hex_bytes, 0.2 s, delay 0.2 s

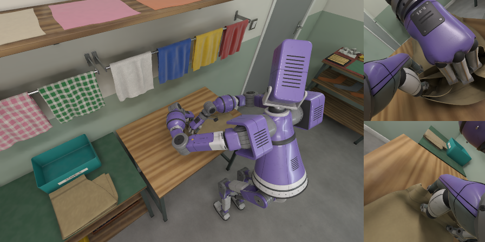R 115 1007 765, 0 100 0, -88 0 -48, 0, tips 16 47 120, 22 61 125, 3 60 125, -13 55 122. L 71 1003 847, 0 100 0, -88 0 -48, 0, tips 17 -48 120, 24 -58 126, 5 -53 123, -12 -51 122. Base. Camera 1052, 2 75 66, 100 -2 0

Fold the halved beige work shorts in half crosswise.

7FE7E07C6800800800FFF8008008008008008008008008008008008008027E27C9800800800FFF80080080080280C80180080080080080C800800800800
